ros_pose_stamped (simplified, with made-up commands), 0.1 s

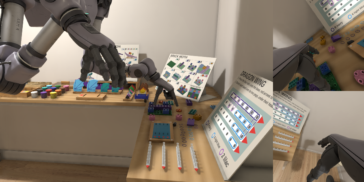R 451 -330 308, 0 0 -100, 100 0 0, 96, tips 15 -12 123, 26 105 124, 5 106 125, -16 106 122, -40 102 103. L 384 296 60, 2 -1 -100, -93 -37 -2, 71, tips 15 12 123, 26 -104 125, 5 -44 76, -11 -40 66, -27 -38 60. Base. Camera 785 -767 414, -46 85 -25, 88 48 -1
right_pose: {position: {x: 0.4506, y: -0.3302, z: 0.3076}, orientation: {x: 0.707, y: 0.707, z: 0.001, w: 0.002}}
right_gripper: {position: 0.0960}
right_thumb: {thumb_x: 0.0150, thumb_y: -0.0121, thumb_z: 0.1231}
right_index: {index_x: 0.0259, index_y: 0.1055, index_z: 0.1244}
right_middle: {middle_x: 0.0050, middle_y: 0.1064, middle_z: 0.1253}
right_ring: {ring_x: -0.0161, ring_y: 0.1062, ring_z: 0.1217}
right_little: {little_x: -0.0397, little_y: 0.1020, little_z: 0.1032}
left_pose: {position: {x: 0.3841, y: 0.2959, z: 0.0601}, orientation: {x: -0.826, y: 0.563, z: -0.010, w: 0.002}}
left_gripper: {position: 0.0709}
left_thumb: {thumb_x: 0.0152, thumb_y: 0.0118, thumb_z: 0.1229}
left_index: {index_x: 0.0258, index_y: -0.1043, index_z: 0.1248}
left_middle: {middle_x: 0.0050, middle_y: -0.0439, middle_z: 0.0757}
left_ring: {ring_x: -0.0113, ring_y: -0.0401, ring_z: 0.0662}
left_little: {little_x: -0.0271, little_y: -0.0378, little_z: 0.0596}
base: {forward: 0.0000, left: 0.0000, turn_left: 0.000}

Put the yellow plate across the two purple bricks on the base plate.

right_thumb: {thumb_x: 0.0150, thumb_y: -0.0120, thumb_z: 0.1231}
right_index: {index_x: 0.0259, index_y: 0.1054, index_z: 0.1244}
right_middle: {middle_x: 0.0050, middle_y: 0.1063, middle_z: 0.1253}
right_ring: {ring_x: -0.0161, ring_y: 0.1062, ring_z: 0.1218}
left_pose: {position: {x: 0.3906, y: 0.2963, z: 0.0601}, orientation: {x: -0.826, y: 0.563, z: -0.010, w: 0.002}}
left_gripper: {position: 0.0621}
left_thumb: {thumb_x: 0.0152, thumb_y: 0.0028, thumb_z: 0.1249}
left_index: {index_x: 0.0258, index_y: -0.1003, index_z: 0.1258}
left_middle: {middle_x: 0.0050, middle_y: -0.0436, middle_z: 0.0746}
left_ring: {ring_x: -0.0114, ring_y: -0.0401, ring_z: 0.0663}
left_little: {little_x: -0.0272, little_y: -0.0378, little_z: 0.0591}
base: {forward: -0.0001, left: 0.0000, turn_left: 0.000}
